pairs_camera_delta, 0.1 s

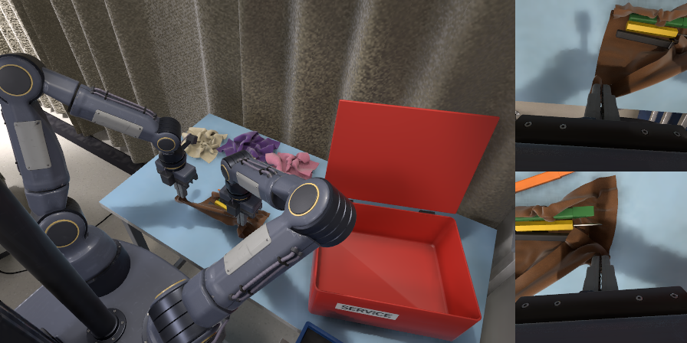R -46 143 962, 0 69 72, 85 38 -37, 2. L -224 63 975, 0 69 72, 84 39 -37, 2. Base. Camera 868, 0 -70 -72

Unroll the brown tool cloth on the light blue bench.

R: position x=-3 y=+11 z=+1 rotation rx=-0.1 ry=+0.2 rz=+0.0 grip=-2 | L: position x=-8 y=+21 z=+2 rotation rx=-0.1 ry=-0.1 rz=+0.3 grip=-2 | base forward=+0 left=+0 turn_left=+0.0
